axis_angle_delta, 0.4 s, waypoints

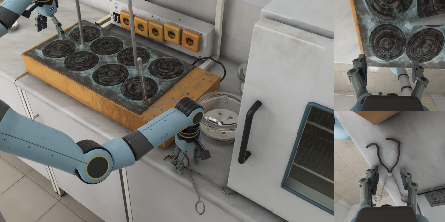R 506 -496 868, -2 -3 -100, 93 -36 -1, 56. L 615 241 1040, 0 0 -100, 0 -100 0, 104. Camera -156 -922 1834, 58 45 -68, 60 -80 -1

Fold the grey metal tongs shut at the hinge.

right position: 0.2 -0.2 -0.7; rotation: -0.60 -0.63 0.50 0.5
left position: 0.0 0.0 0.0
